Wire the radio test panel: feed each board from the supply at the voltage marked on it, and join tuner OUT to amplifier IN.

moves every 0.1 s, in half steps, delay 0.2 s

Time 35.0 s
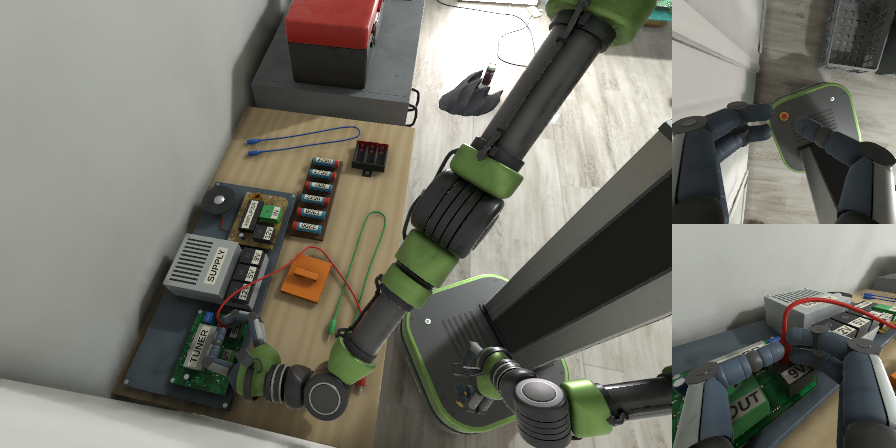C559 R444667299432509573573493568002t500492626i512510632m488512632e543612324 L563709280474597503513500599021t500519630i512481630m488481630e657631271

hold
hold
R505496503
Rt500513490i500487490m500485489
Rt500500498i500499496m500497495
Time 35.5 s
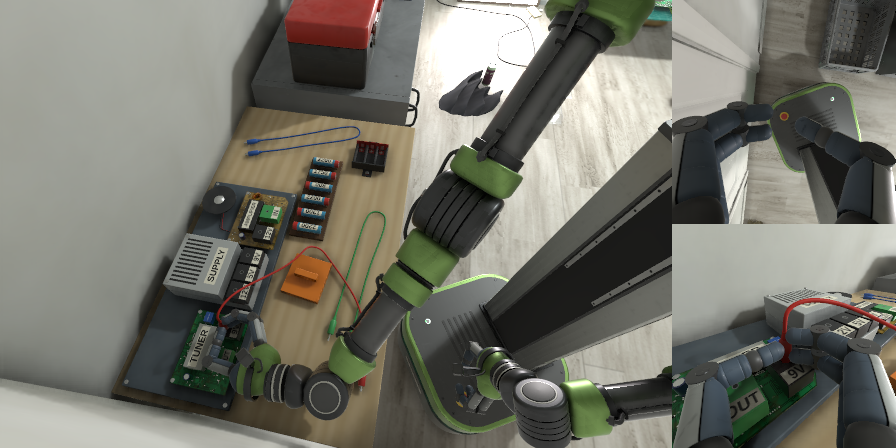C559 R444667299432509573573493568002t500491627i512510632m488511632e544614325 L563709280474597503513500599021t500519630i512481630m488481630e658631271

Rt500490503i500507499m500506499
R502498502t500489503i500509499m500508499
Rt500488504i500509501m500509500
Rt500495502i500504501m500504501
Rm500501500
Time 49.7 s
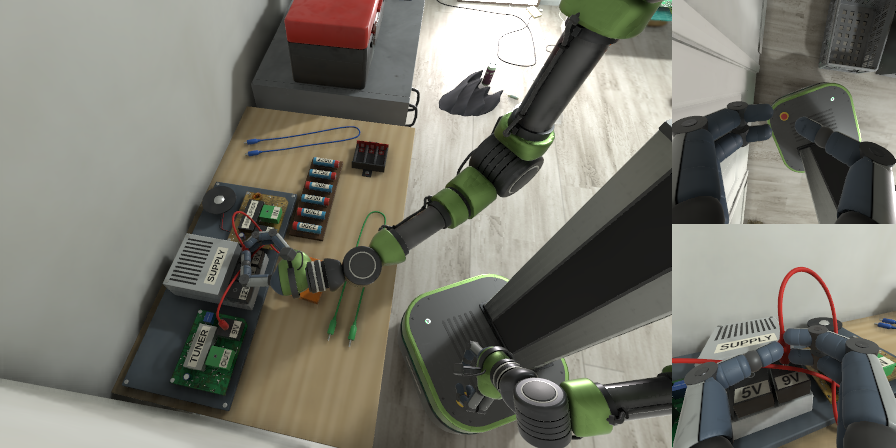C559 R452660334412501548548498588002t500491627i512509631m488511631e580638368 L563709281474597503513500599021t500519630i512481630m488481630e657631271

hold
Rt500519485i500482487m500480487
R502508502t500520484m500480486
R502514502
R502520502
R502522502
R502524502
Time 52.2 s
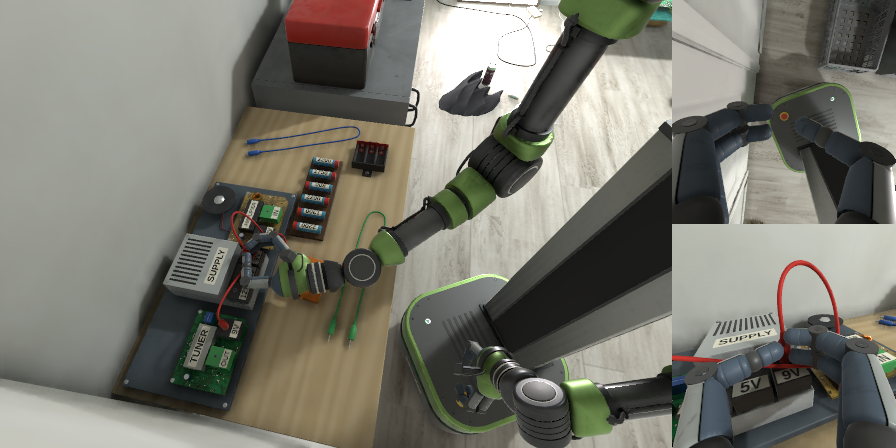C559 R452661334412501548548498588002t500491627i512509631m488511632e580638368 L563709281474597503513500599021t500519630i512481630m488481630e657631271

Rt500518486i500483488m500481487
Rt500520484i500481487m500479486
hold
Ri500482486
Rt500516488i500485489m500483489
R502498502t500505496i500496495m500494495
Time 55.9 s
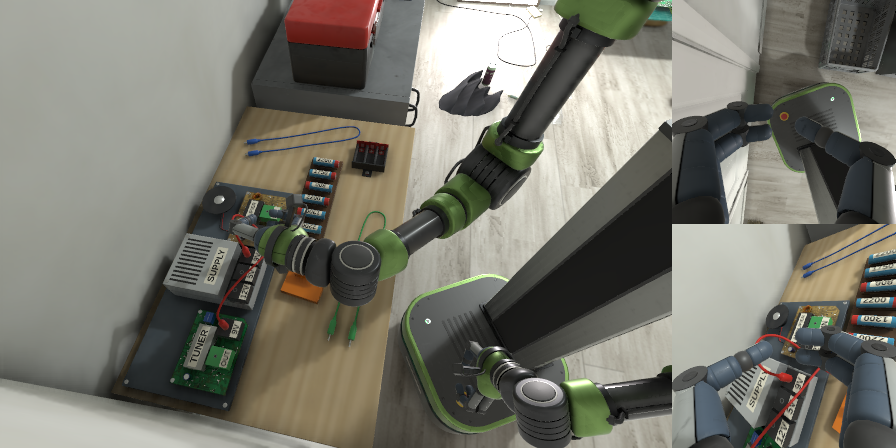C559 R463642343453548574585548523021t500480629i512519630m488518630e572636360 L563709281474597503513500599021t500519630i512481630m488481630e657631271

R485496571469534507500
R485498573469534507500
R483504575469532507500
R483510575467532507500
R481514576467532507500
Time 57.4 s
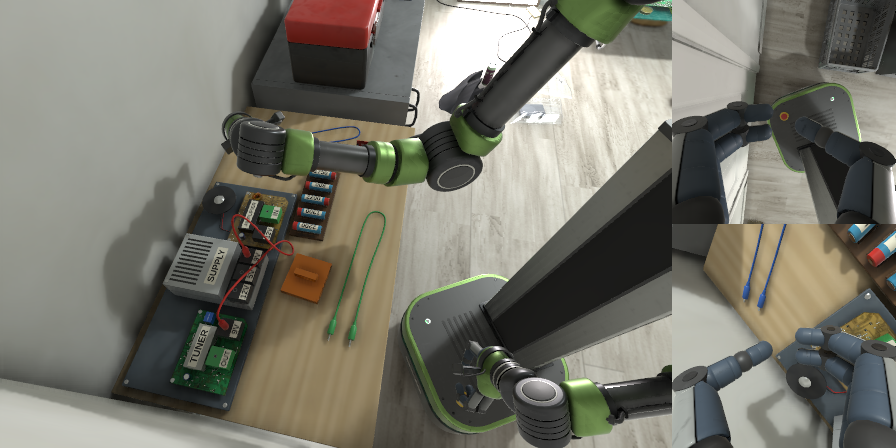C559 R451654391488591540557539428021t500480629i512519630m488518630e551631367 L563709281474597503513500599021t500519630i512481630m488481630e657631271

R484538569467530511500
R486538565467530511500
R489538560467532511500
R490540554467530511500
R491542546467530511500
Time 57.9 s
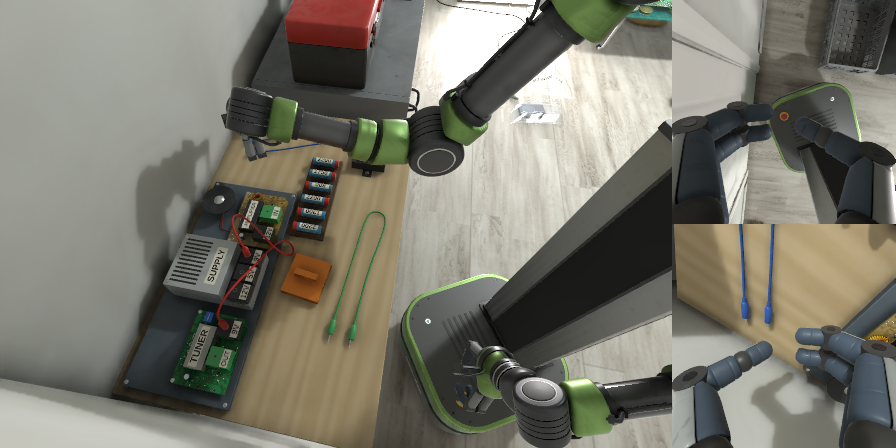C559 R447662406487597519536522409021t500480629i512519630m488518630e545629374 L563709281474597503513500599021t500519630i512481630m488481630e657631271

R494542539467530509500
R496538529471526509500
R499532520475522508500
R500526512481518505500
R499518508486512504500
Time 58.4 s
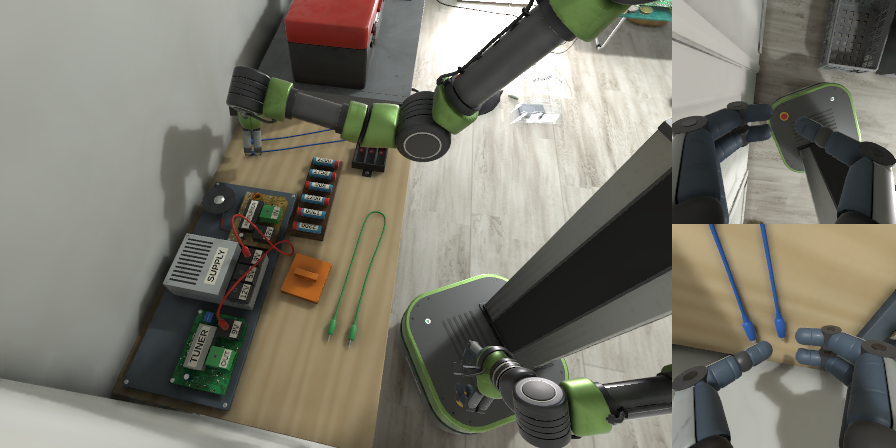C559 R445672415482598498514501401021t500480629i512519630m488518630e541626381 L563709281474597503513500599021t500519630i512481630m488481630e657631271

R501508504492508501500
hold
hold
hold
hold
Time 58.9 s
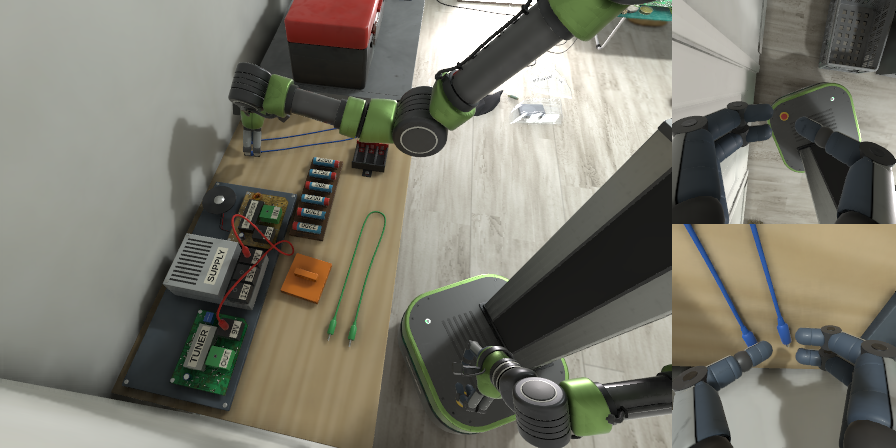C559 R444675416480598491506492400021t500480629i512519630m488518630e540625383 L563709281474597503513500599021t500519630i512481630m488481630e657631271

hold
R504498497
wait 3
R502500498t500499500i500501500m500502500
R502504498500498502500
R500508498
R500510498t500499500
R499510496
R501512496500498500500
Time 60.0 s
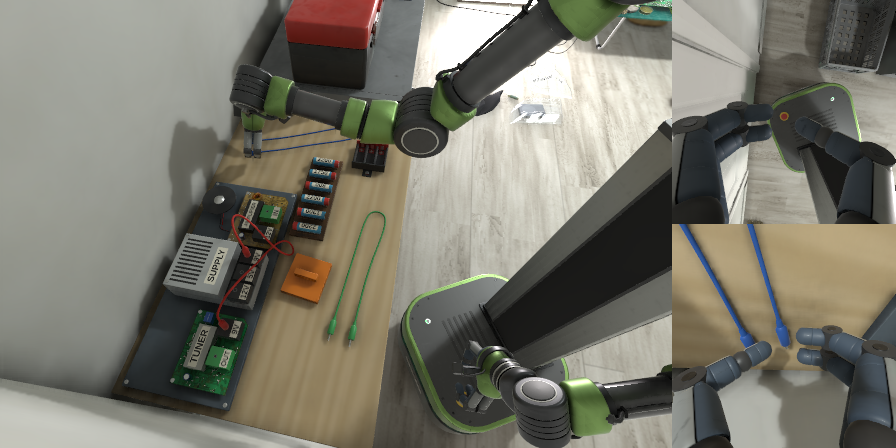C559 R444676416480598491507493400023t500479629i512520630m488520630e541625383 L563709281474597503513500599021t500519630i512481630m488481630e657631271

R502512498
R504512499
R504510499
R504512499
R504510499
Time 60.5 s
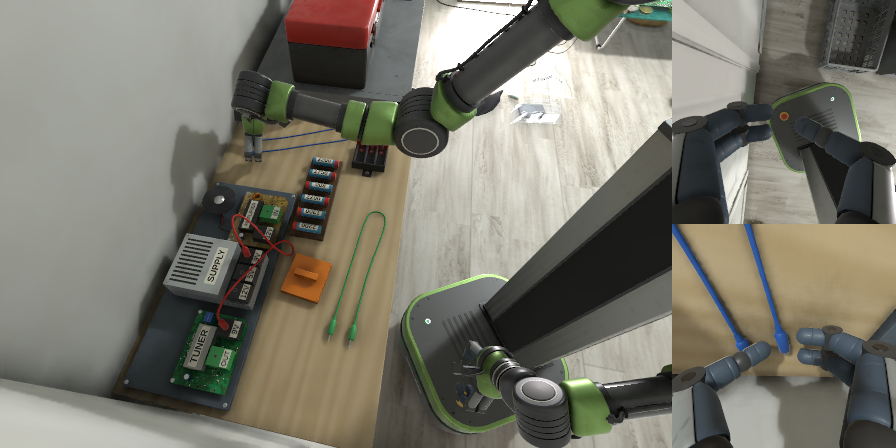C559 R444679415480598491508493401024t500479629i512520630m488520630e541625383 L563709281474597503513500599021t500519630i512481630m488481630e657631271

R502510500
R502506500
R502504500
hold
hold
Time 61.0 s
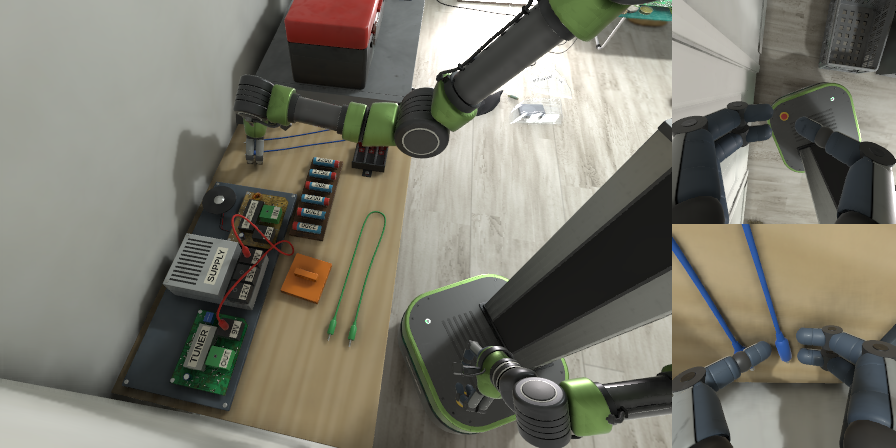C559 R444681415480598491508493401024t500479629i512520630m488520630e541626383 L563709281474597503513500599021t500519630i512481630m488481630e657631271

Rt500504501i500496501m500495501
hold
Rt500504501i500495500m500495500
R502502498t500504501i500495500m500494500
Rt500504501i500495500m500494500
Rt500504501i500495500m500495500
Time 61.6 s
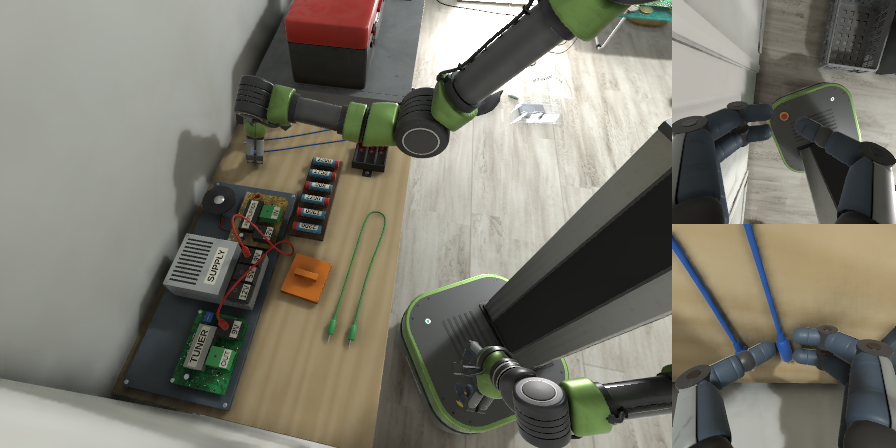C559 R444682416480598492508493401015t500484629i512516631m488515631e541626383 L563709281474597503513500599021t500519630i512481630m488481630e657631271

Ri500495500
Rt500499500i500495500m500500499
Rt500501500i500499500m500498499
Rt500509494i500494496m500492495
Rt500518488i500489492m500486492
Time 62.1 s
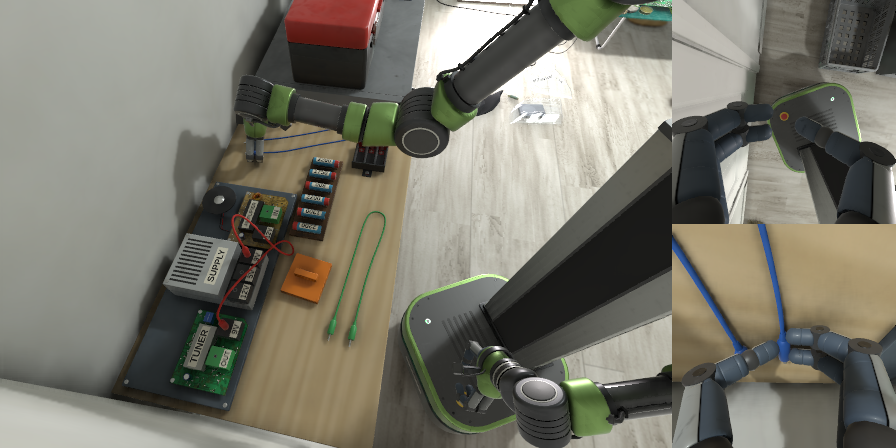C559 R444682415480598491508493401007t500487629i512510631m488512631e541626383 L563709281474597503513500599021t500519630i512481630m488481630e657631271

Rt500522482i500484489m500482488
Rt500519485
Rm500481488
hold
hold
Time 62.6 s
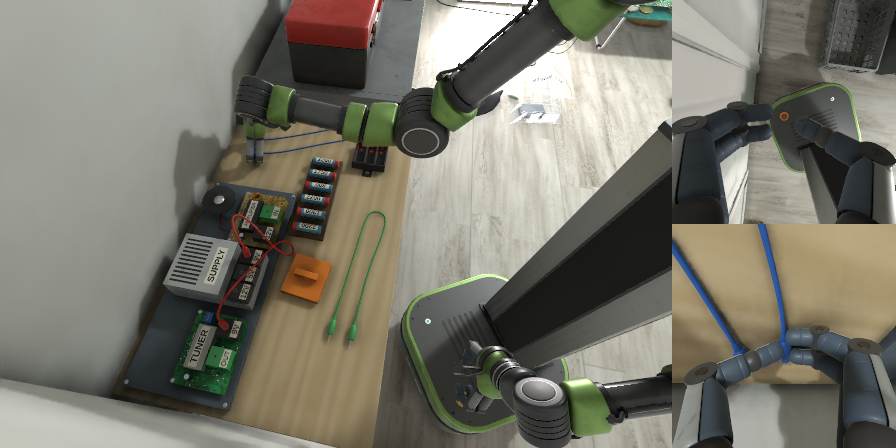C559 R444682415480598491508493401002t500491626i512510630m488511631e541626383 L563709281474597503513500599021t500519630i512481630m488481630e657631271

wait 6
R502492500
R502484500
R502472500t500516488m500482489
R502464500502498502500t500513491i500487492m500485491
R502466498509492503500t500512493i500488493m500486492
R503472495517486503500
R503478491525478506500
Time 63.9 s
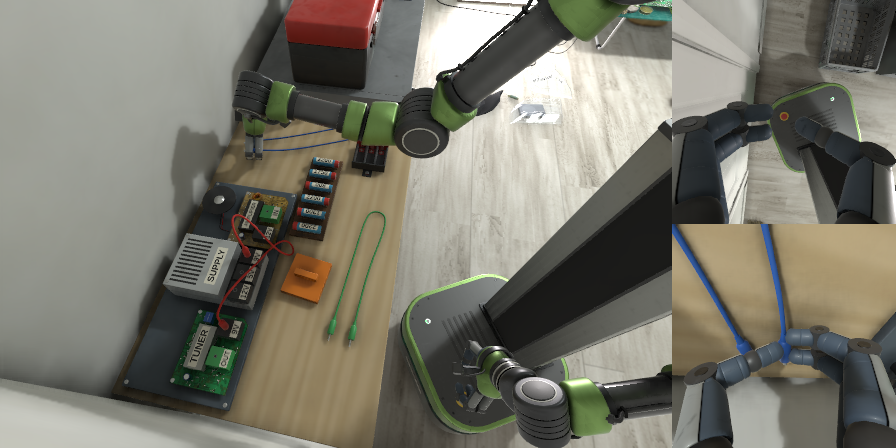C559 R444678415480598491508493401002t500491626i512510630m488511631e541626383 L563709281474597503513500599021t500519630i512481630m488481630e657631271

R504480489531474505500
R506478485535470507500
R507480481537470504500
R509480478535470505500
R508480476535470505500
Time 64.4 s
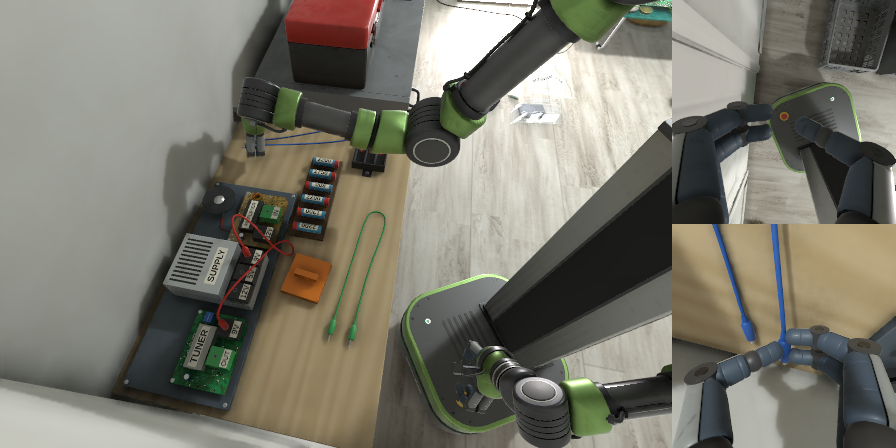C559 R444673414476597506524512403002t500491626i512510631m488511631e547629379 L563709281474597503513500599021t500519630i512481630m488481630e657631271

R510482472535468505500
R510482470535468505500
R511482468535468505500
R513480468535468505500
R515482467535468505500
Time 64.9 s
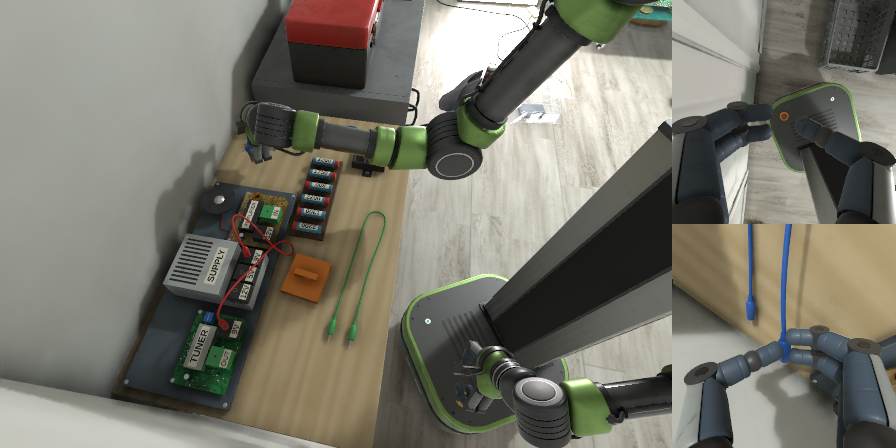C559 R446669409470592525544537418002t500491626i512510631m488511631e556633374 L563709281474597503513500599021t500519630i512481630m488481630e657631271

R515482465533468505500
R515480465533468505500
R515480463533466505500
R517480463533466503500
R517480463533466503500
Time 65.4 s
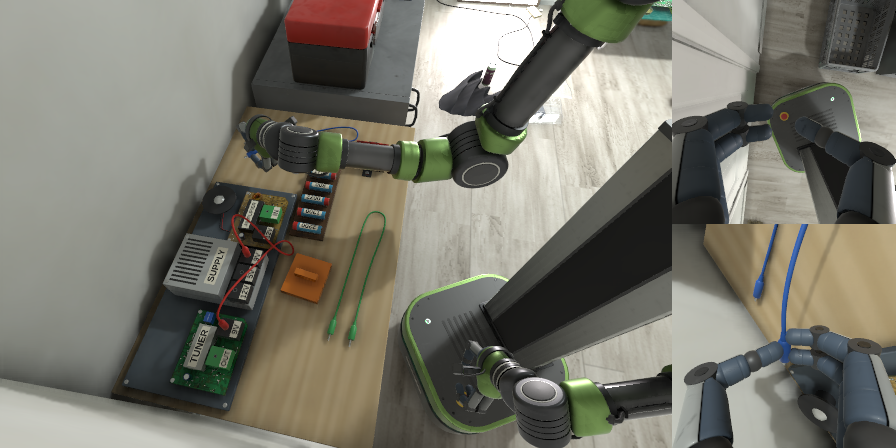C559 R448665402459582540560557444002t500491626i512510631m488511631e568636372 L563709281474597503513500599021t500519630i512481630m488481630e657631271

R518482463533466503500
R518482463533466503500
R518482463533466503500
R516484461531466501500
R516486461531464501500
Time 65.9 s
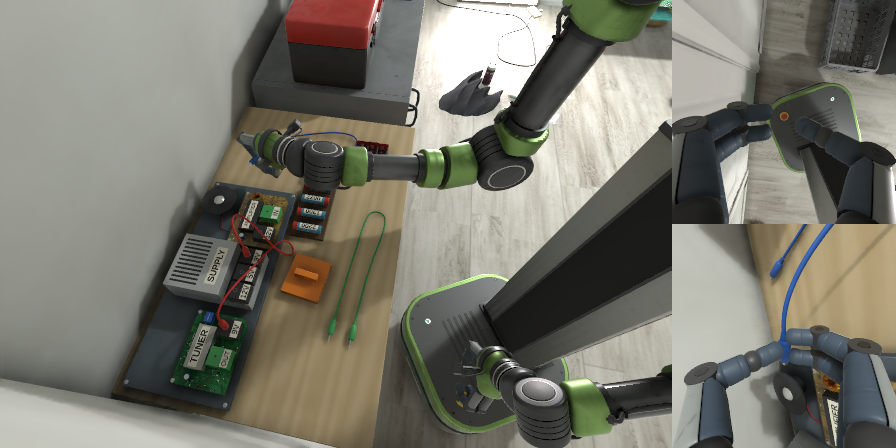C559 R451661394446570547569569477002t500491626i512510631m488511631e580638371 L563709281474597503513500599021t500519630i512481630m488481630e657631271

R517488463531464501500
R517488463531464501500
R516488461531464501500
R516490461531464501500
R516490461529462504500
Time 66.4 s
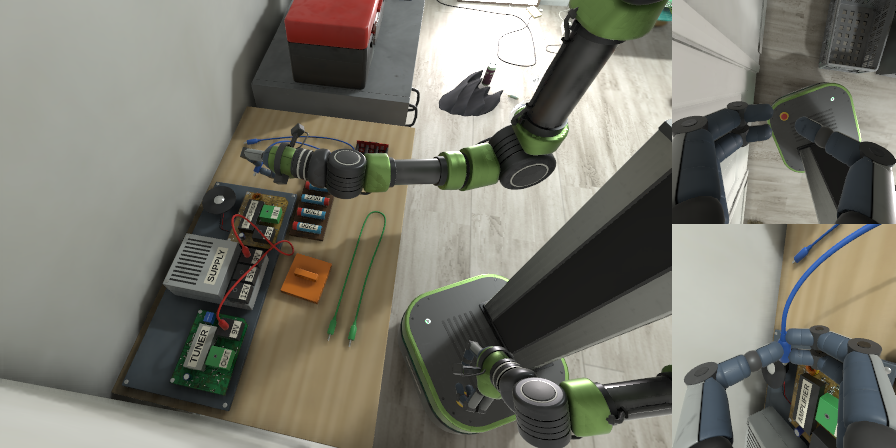C559 R454658386433558546570571512002t500491626i512510631m488511631e590638372 L563709281474597503513500599021t500519630i512481630m488481630e657631271

R516492461529462504500
R514492461527464504500
R512494470523472503500
R509494478517480503500
R506494487511486504500
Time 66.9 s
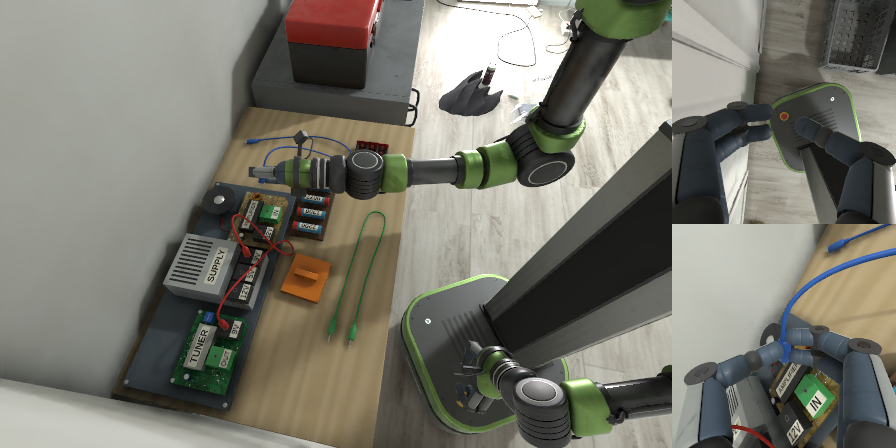C559 R457656377420547537560565546002t500491626i512510631m488511631e598638373 L563709281474597503513500599021t500519630i512481630m488481630e657631271

R504494487509488505500
R504496489509490505500
R504496487509490505500
R507496483513484504500
R510494472519478507500
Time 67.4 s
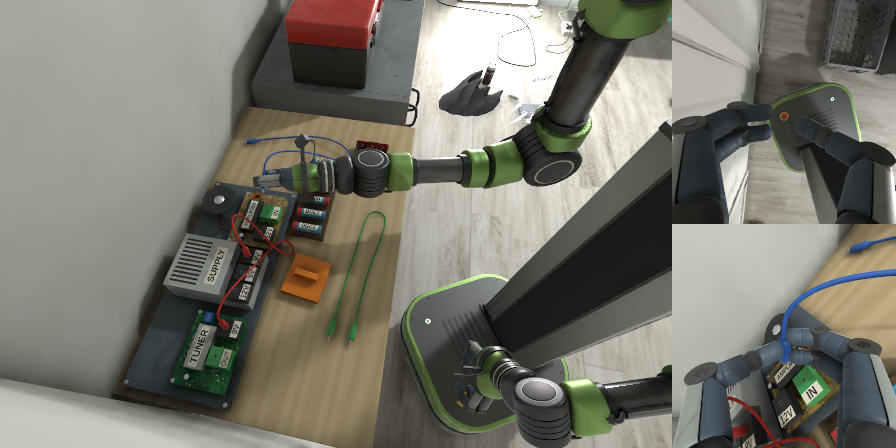C559 R458654373415542531552561560002t500491626i512510631m488511631e601637373 L563709281474597503513500599021t500519630i512481630m488481630e657631271

R511492464528470510500
R510492460530468512500
R508492458532468511500
R506496459532468511500
R504498459534470511500
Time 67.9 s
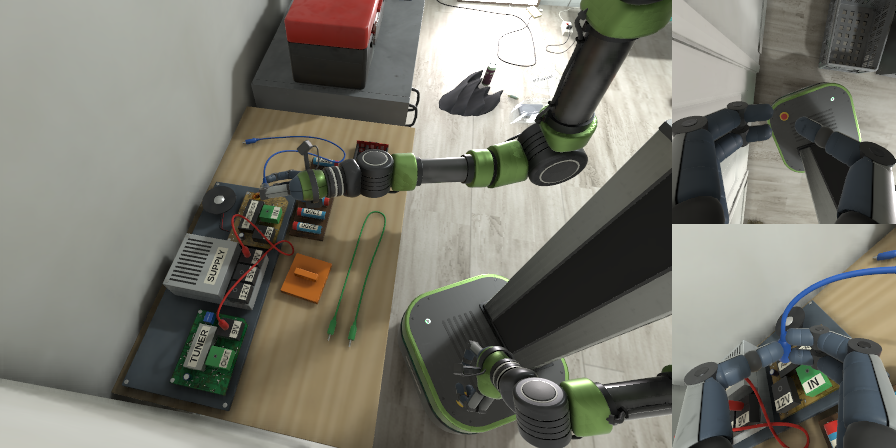C559 R459653367408533522537553576002t500491626i512510631m488511631e603637373 L563709281474597503513500599021t500519630i512481630m488481630e657631271

R502502459536470511500
R498506462536472511500
R492512465538472510500
R489516469538474508500
R487520472539474506500
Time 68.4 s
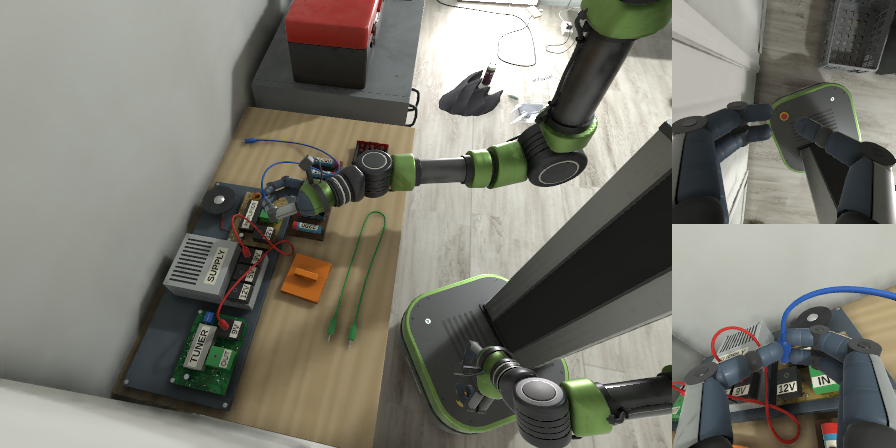C559 R460653356402520506512530594002t500491626i512510631m488511631e602637372 L563709281474597503513500599021t500519630i512481630m488481630e657631271

R486524478537476504500
R485524484535480503500
R488524490529484502500
R491518493522488501500
R493512497514492500500
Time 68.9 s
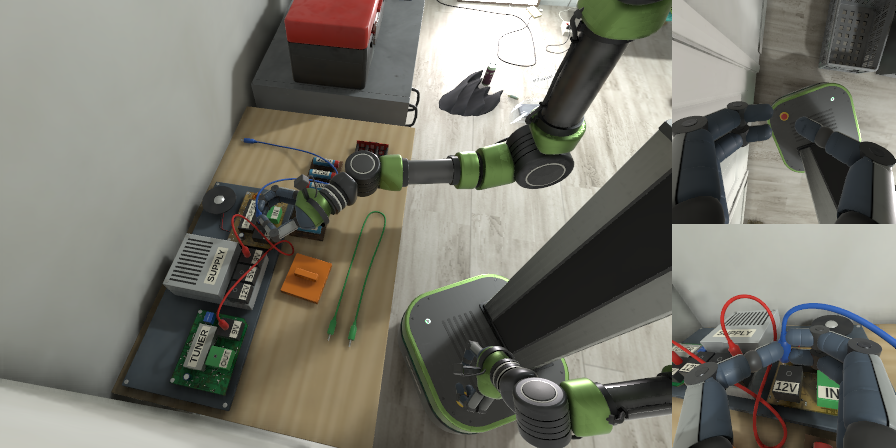C559 R457657351401515495495505600002t500491626i512510631m488511631e597638372 L563709281474597503513500599021t500519630i512481630m488481630e657631271

R498506498
R500502500
hold
hold
hold
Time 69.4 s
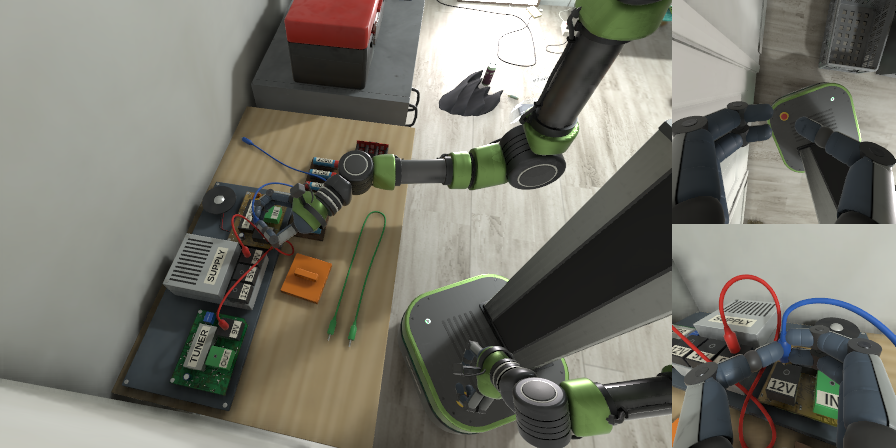C559 R455660350402516491490494599002t500491626i512510631m488511631e594638372 L563709281474597503513500599021t500519630i512481630m488481630e657631271

hold
R500498502
hold
hold
hold
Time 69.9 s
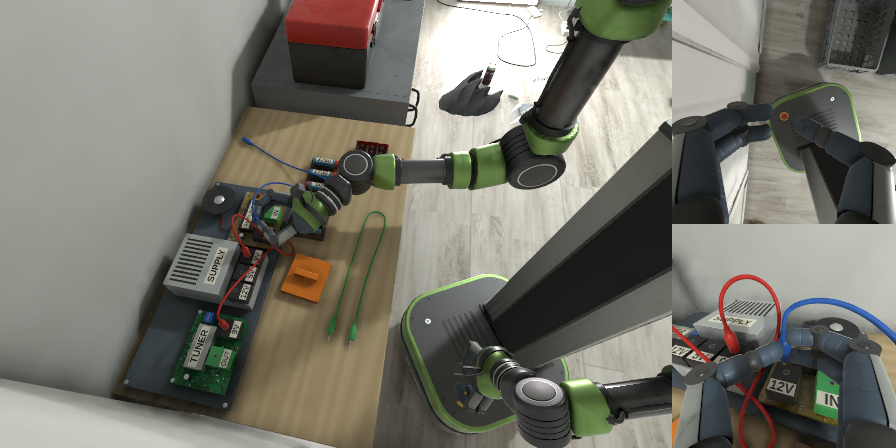C559 R455660350402516491490494599002t500491626i512510631m488511631e594638372 L563709281474597503513500599021t500519630i512481630m488481630e657631271

R502500500
R502504500
R502508500
R504510499502500500500
R504512501
R504512501
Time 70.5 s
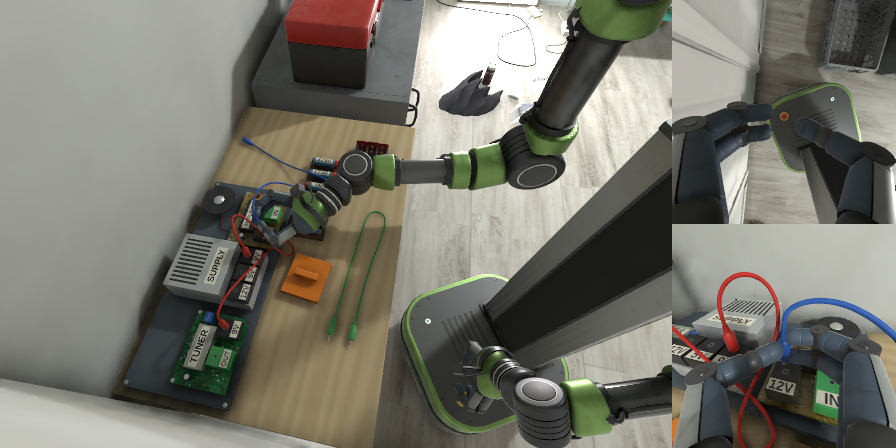C559 R455661350402516491490495599002t500491626i512510631m488511631e594638372 L563709281474597503513500599021t500519630i512481630m488481630e657631271

R502512502500502502500
R498510500
R496510499
R494508499
hold
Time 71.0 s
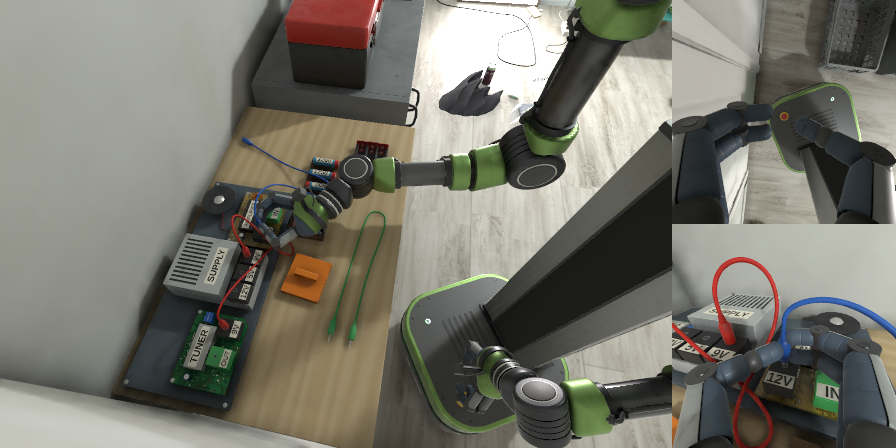C559 R456664351402515491490494599002t500491626i512510631m488511631e594638372 L563709281474597503513500599021t500519630i512481630m488481630e657631271

R500506500
R502506500
R504506499
Rt500514490i500486491m500484490
Rt500516488i500485490m500483489
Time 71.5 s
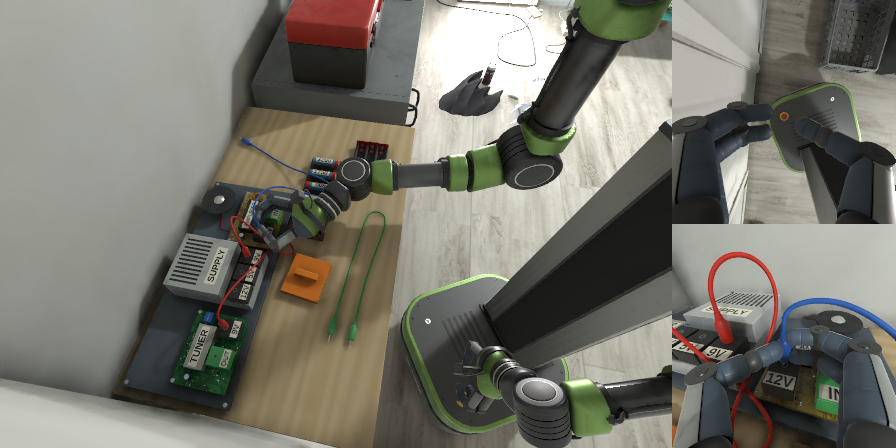C559 R455665350401515492491494599002t500491626i512510631m488511631e592638372 L563709281474597503513500599021t500519630i512481630m488481630e657631271

Rt500518486i500483488m500481487
hold
Ri500483489
hold
hold
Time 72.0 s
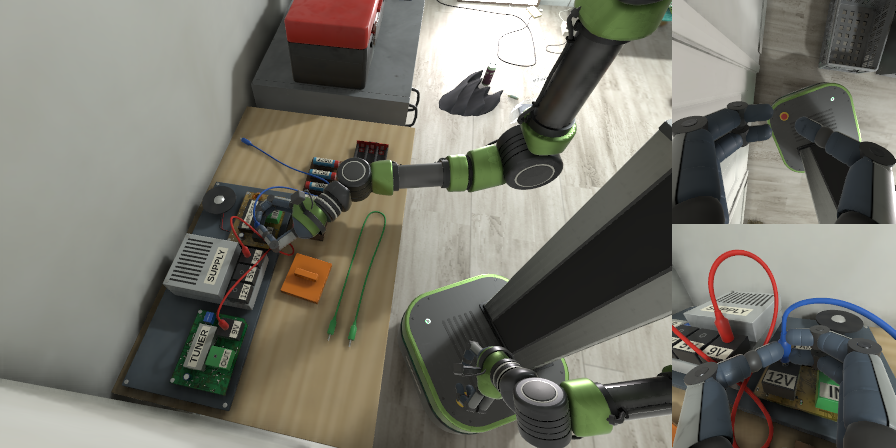C559 R455665350401515492490494599002t500491626i512510630m488511631e592638372 L563709281474597503513500599021t500519630i512481630m488481630e657631271

R502508502t500519486i500482488m500480487
R502514502t500519485m500480486
R504522501
R504524501500500498500i500482487
R504526501
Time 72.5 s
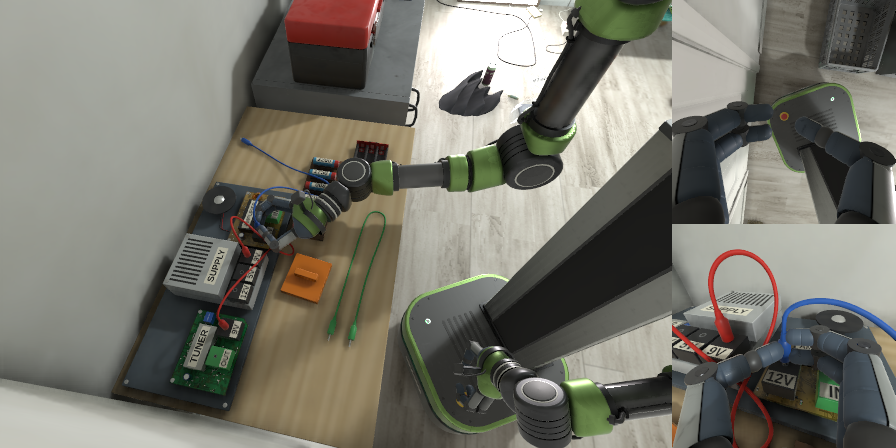C559 R455665350401515491490494599002t500491626i512510631m488511631e592638372 L563709281474597503513500599021t500519630i512481630m488481630e657631271

R504528501
R502528502
R502522502
R504524501
hold
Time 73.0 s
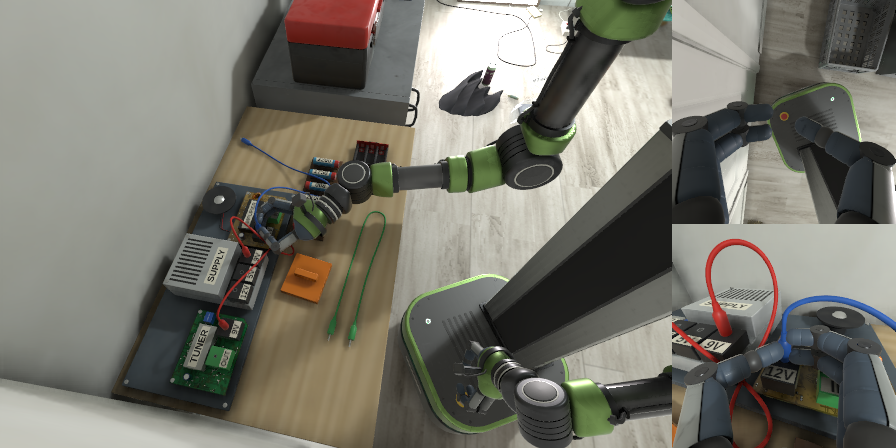C559 R455667350401514491490494599002t500491626i512510631m488511631e592638372 L564709281474597503513500599021t500519630i512481630m488481630e657631271

R502526502
hold
hold
R504526501
R504520501
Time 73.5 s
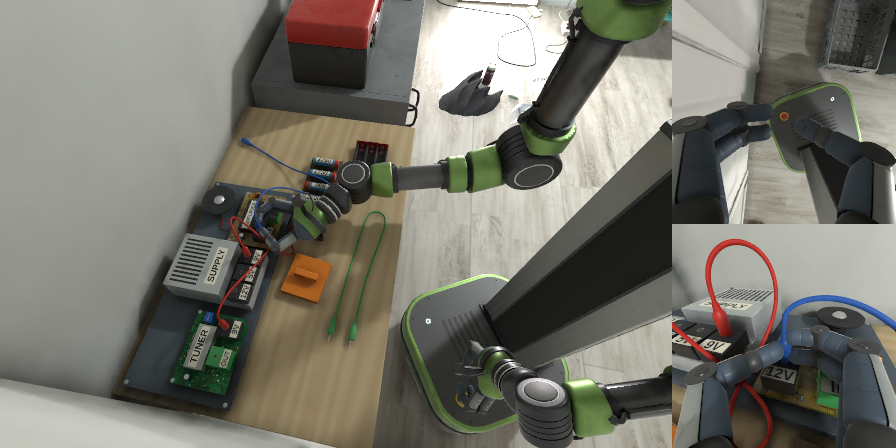C559 R455667350401514491490493599002t500491626i512510631m488511631e591638372 L564709281474597503513500599021t500519630i512481630m488481630e657631271

R504508501
R504500501
hold
hold
hold
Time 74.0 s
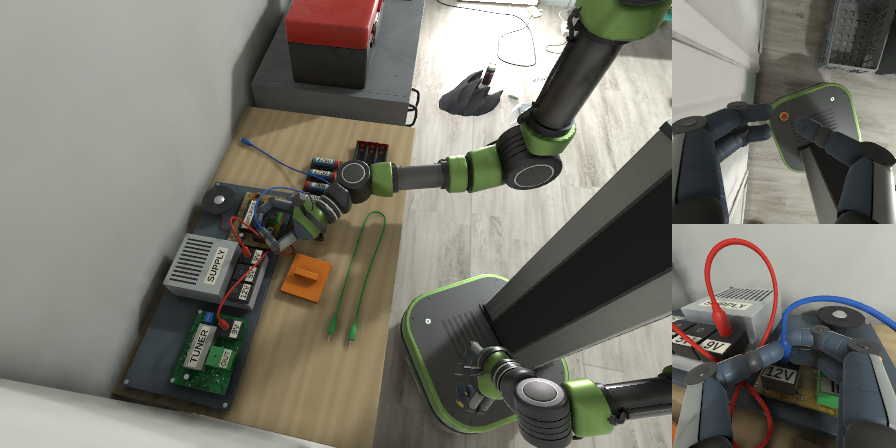C559 R455667350402515491490494599002t500491626i512510631m488511631e592638372 L563709281474597503513500599021t500519630i512481630m488481630e657631271

hold
R504498501
R502496502
hold
hold
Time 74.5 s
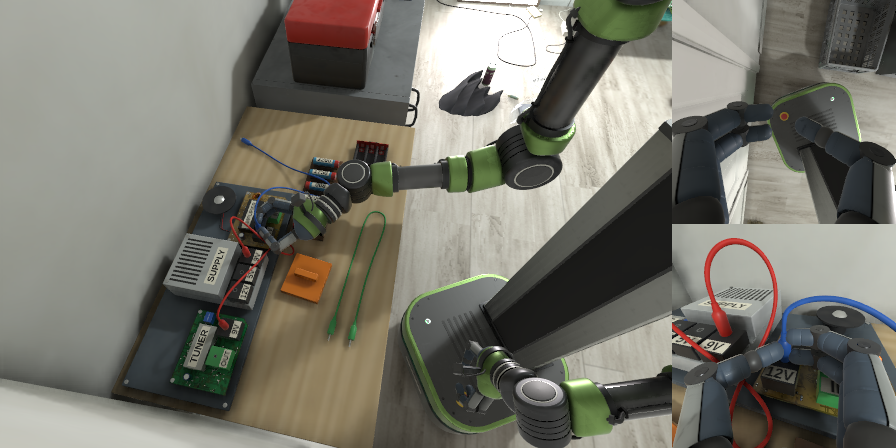C559 R455667350402516491490494599002t500491626i512510631m488511631e592638372 L563709281474597503513500599021t500519630i512481630m488481630e657631271

hold
Rt500515489i500486490m500484489
R504498501t500503498i500497496m500495495
Rt500492503i500507500m500505499
Rt500489503i500509500m500508499
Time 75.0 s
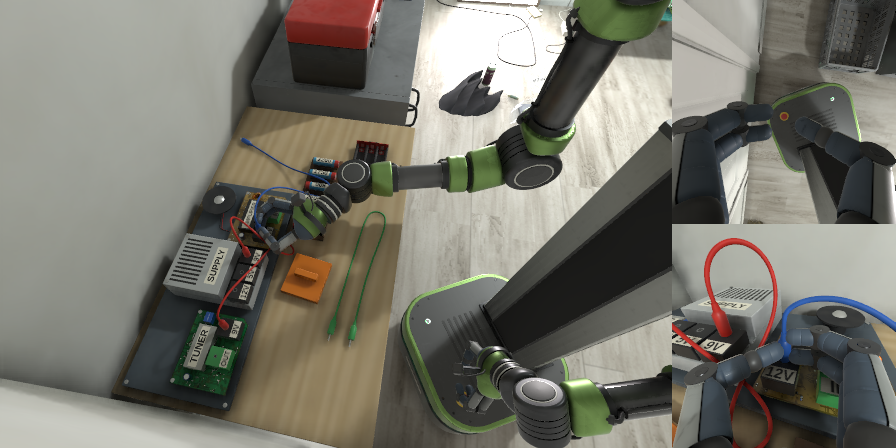C559 R455667350402516491490494599002t500491626i512510631m488511631e592638372 L563709281474597503513500599021t500519630i512481630m488481630e657631271

Rt500488504i500509501m500509500
Rt500493502i500505500m500505500
Rt500498501
Rt500501500
hold
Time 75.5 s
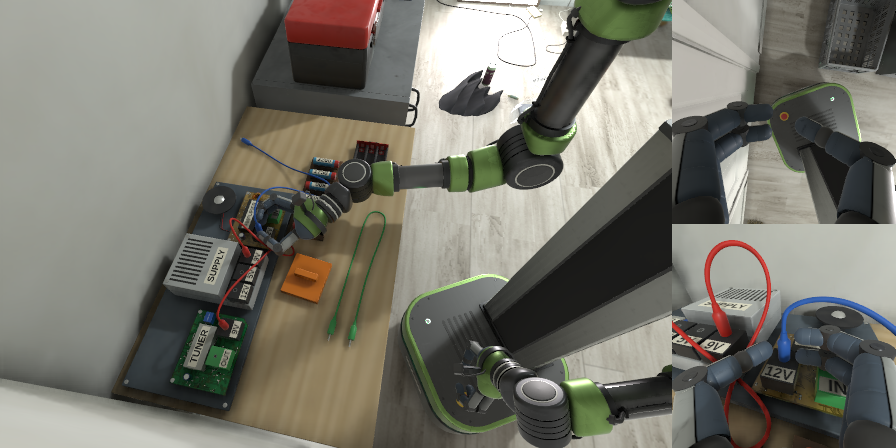C559 R455667351402516492490494599023t500479630i512519630m488519630e593638372 L563709281474597503513500599021t500519630i512481630m488481630e657631271

R502500498
hold
hold
R500500500
hold
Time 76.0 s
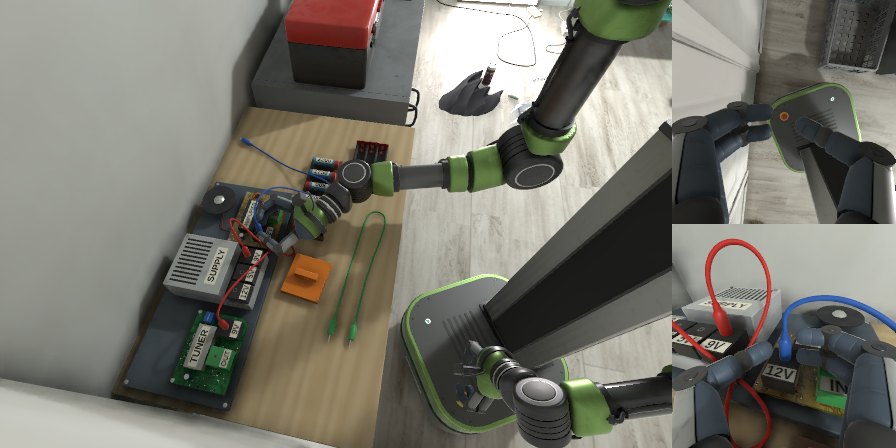C559 R455667350402516491490494599022t500480630i512519630m488519630e593638372 L563709281474597503513500599021t500519630i512481630m488481630e657631271

hold
hold
hold
hold
hold
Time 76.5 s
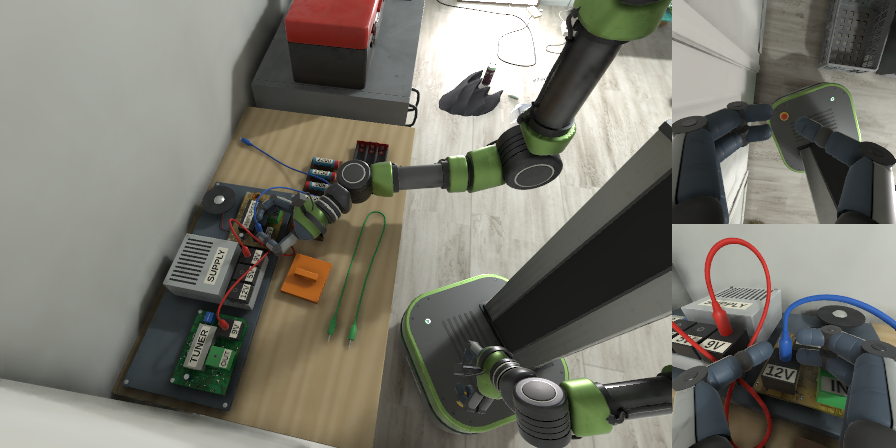C559 R455667350402516491490494599022t500480630i512519630m488519630e592638372 L563709281474597503513500599021t500519630i512481630m488481630e657631271

hold
hold
hold
hold
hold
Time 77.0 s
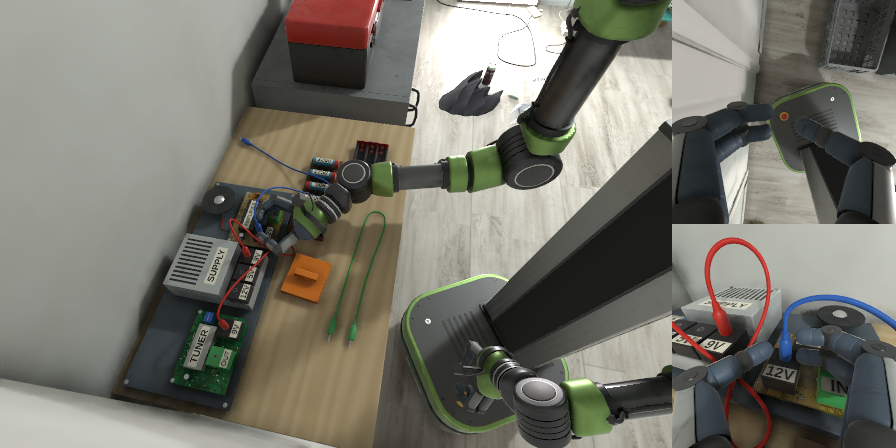C559 R455667350402516491490494599022t500480630i512519630m488519630e592638372 L563709281474597503513500599021t500519630i512481630m488481630e657631271

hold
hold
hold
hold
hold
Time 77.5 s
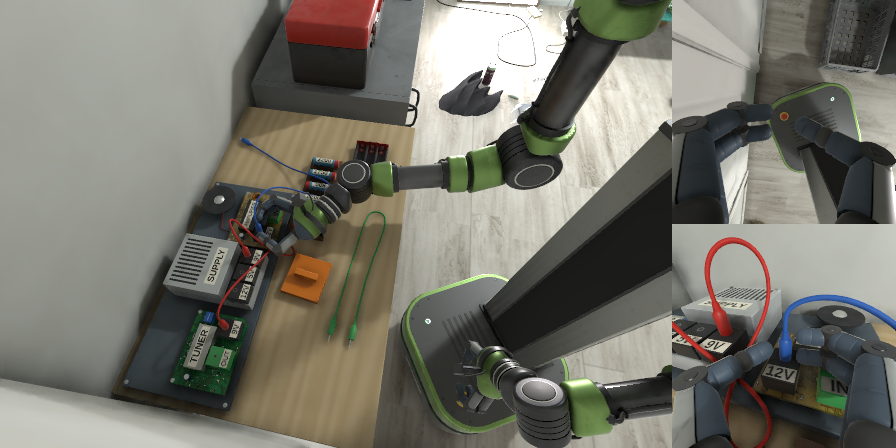C559 R455667350402516491490494599022t500480630i512519630m488519630e592638372 L563709281474597503513500599021t500519630i512481630m488481630e657631271

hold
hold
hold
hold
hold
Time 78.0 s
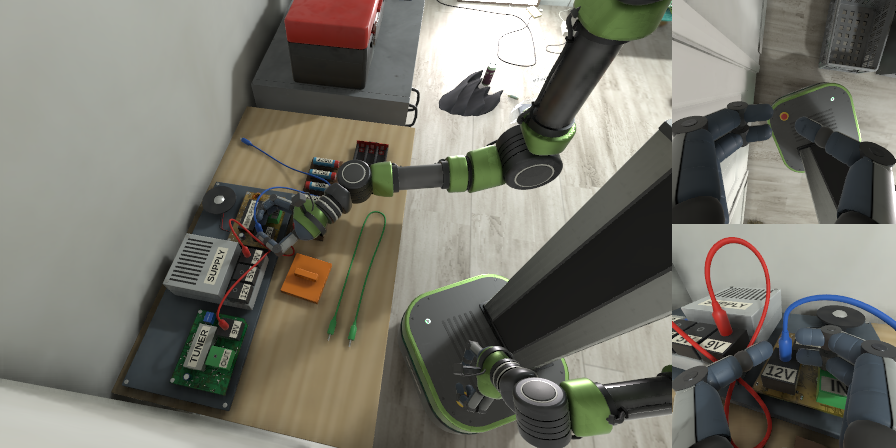C559 R455667350402516491490494599022t500480630i512519630m488519630e592638372 L563709281474597503513500599021t500519630i512481630m488481630e657631271

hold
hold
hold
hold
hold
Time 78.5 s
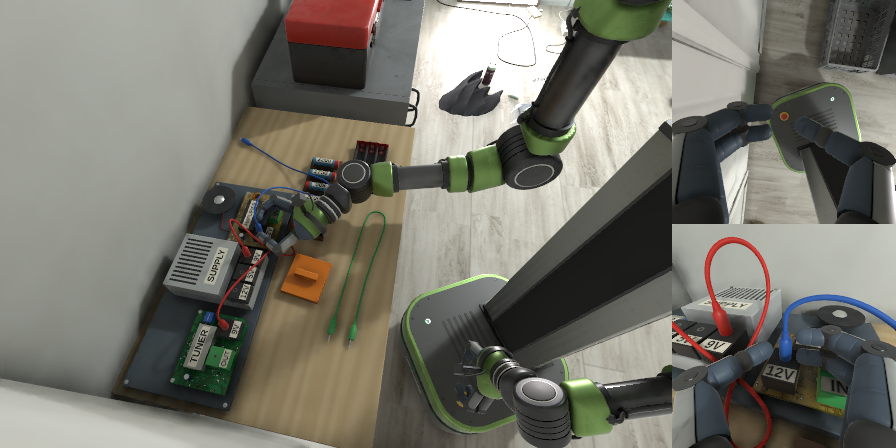C559 R455667350402516491490494599022t500480630i512519630m488519630e592638372 L563709281474597503513500599021t500519630i512481630m488481630e657631271

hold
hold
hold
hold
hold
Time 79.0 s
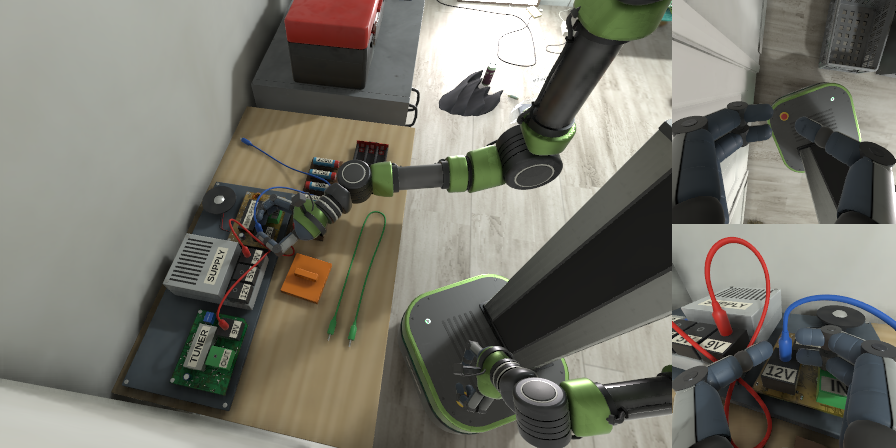C559 R455667350402516491490494599022t500480630i512519630m488519630e592638372 L563709281474597503513500599021t500519630i512481630m488481630e657631271

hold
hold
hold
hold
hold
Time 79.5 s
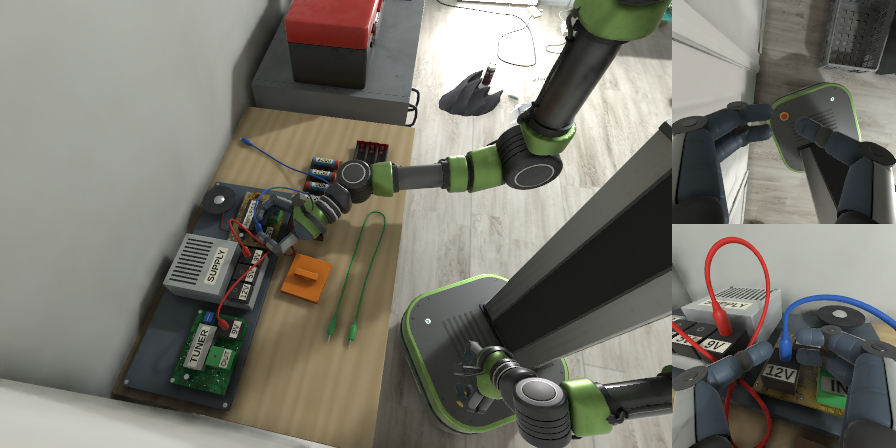C559 R455667350402516491490494599022t500480630i512519630m488519630e592638372 L563709281474597503513500599021t500519630i512481630m488481630e657631271

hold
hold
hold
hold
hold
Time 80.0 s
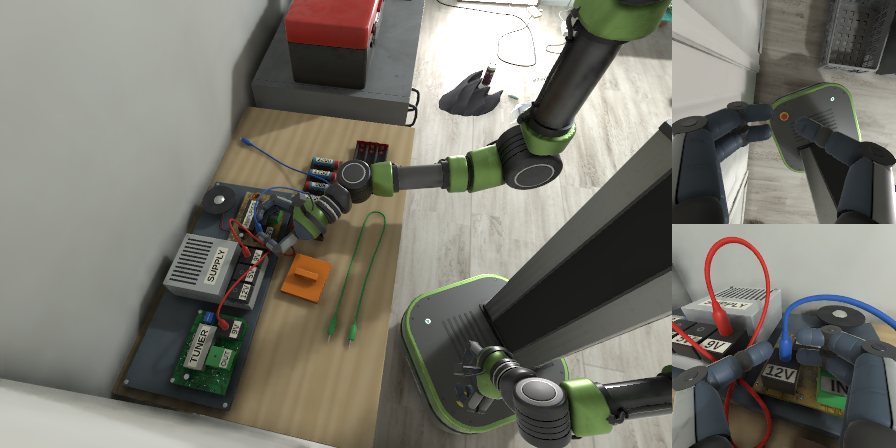C559 R455667350402516491490494599022t500480630i512519630m488519630e592638372 L563709281474597503513500599021t500519630i512481630m488481630e657631271

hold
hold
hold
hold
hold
